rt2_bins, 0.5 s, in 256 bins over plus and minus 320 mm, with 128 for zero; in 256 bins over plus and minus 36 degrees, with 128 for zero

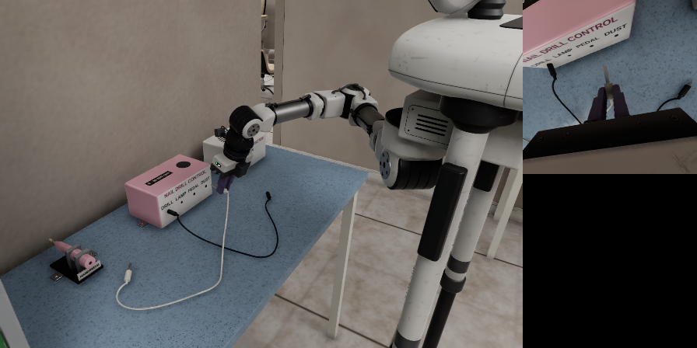R 688 139 92, 33 9 -94, 6 -100 -7, 13. Base. Camera -17 759 648, 59 -65 -48, -74 -67 0

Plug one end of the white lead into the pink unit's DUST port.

0 143 118 115 116 126 145 254 128 128 128
